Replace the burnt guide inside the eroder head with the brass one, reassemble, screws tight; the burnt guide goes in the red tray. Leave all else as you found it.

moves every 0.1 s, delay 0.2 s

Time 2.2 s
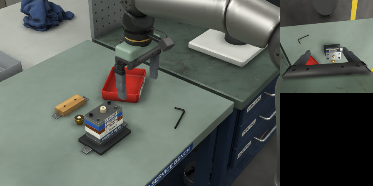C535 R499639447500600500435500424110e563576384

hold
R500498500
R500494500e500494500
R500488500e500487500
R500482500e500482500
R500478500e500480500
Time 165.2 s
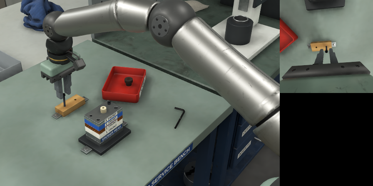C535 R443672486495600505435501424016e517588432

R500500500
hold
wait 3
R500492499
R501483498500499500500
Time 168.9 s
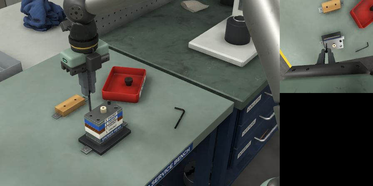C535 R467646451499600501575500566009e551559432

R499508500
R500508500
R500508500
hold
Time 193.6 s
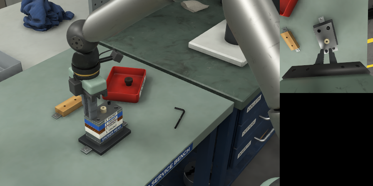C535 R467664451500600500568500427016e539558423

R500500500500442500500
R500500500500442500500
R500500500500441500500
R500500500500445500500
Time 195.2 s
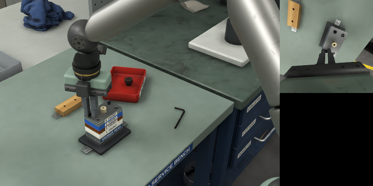C535 R467664451500600500594500465009e543560429

R499499499500554500500
R499499500500554500500
R499499500500554500500
R499499500500554500500e493497489
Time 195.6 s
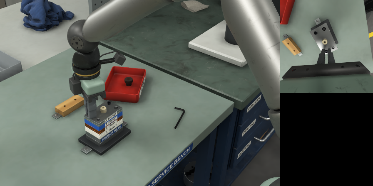C535 R467664451500600500537500407009e538557422

R499499500500554500500
R499499500500554500500
R499499500500554500500
R500499500500554500500
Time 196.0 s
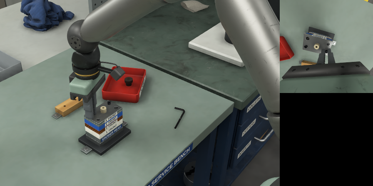C535 R467664451500600499457500410009e535556416

R500500500500555500500
R500500500500555500500
R500500500500554499500
R500500500500554499500
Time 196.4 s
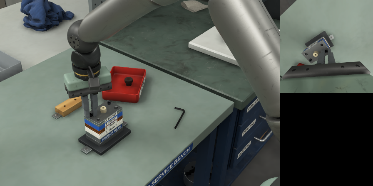C535 R467664451500600500404500472009e530555410

R500500500500554500500
R500500500500554500500
R500500500500554500500
R500500500500554500500
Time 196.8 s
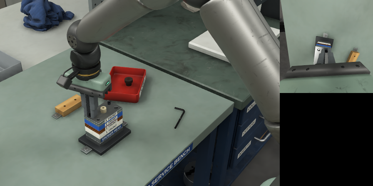C535 R467664451500600500414500551009e526555404

R500500500500554500500
R500500500500551500500
R500500500501532500500
R500500500501511499510
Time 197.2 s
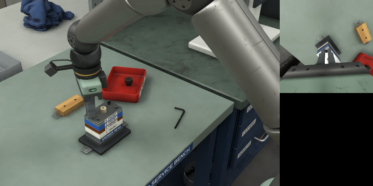C535 R467664451500600499479501598009e522556399

R500500500500501500507
hold
hold
hold
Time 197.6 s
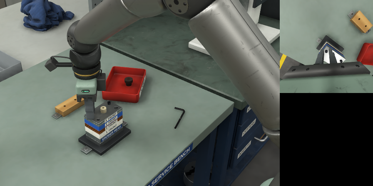C535 R467664451499600500498500600016e520556396

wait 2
R500489500
R502478499500497499516
R509469493500486500500
R516465488500473500535
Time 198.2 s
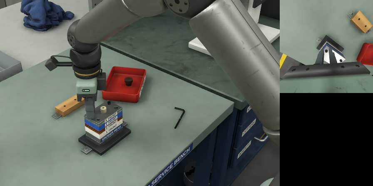C535 R467662451499600500497500600016e521555396

R522463485500465500500
R522467485500464500540
R518475487500471500540
R513482491500479499511
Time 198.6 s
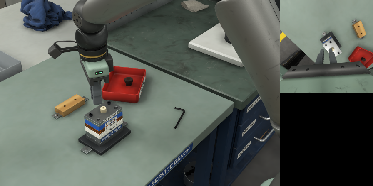C535 R473647446500600500462500593018e533546392

R506491495499489499500
R501498499
R500501501500500500500
R500500500
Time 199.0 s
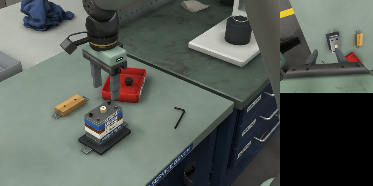C535 R479639442500600500434500575060e542541389

hold
hold
hold
hold
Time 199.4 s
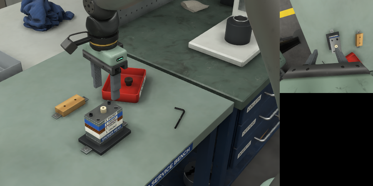C535 R479639442500600500434500575060e542541389

hold
hold
hold
hold
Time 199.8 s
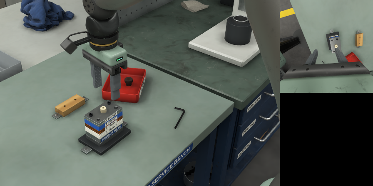C535 R479639442500600500434500575060e542541389

hold
hold
hold
hold
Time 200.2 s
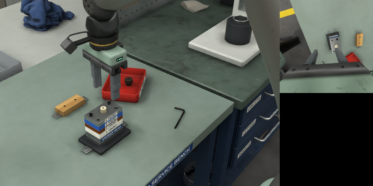C535 R479639442500600500434500575060e542541389

done
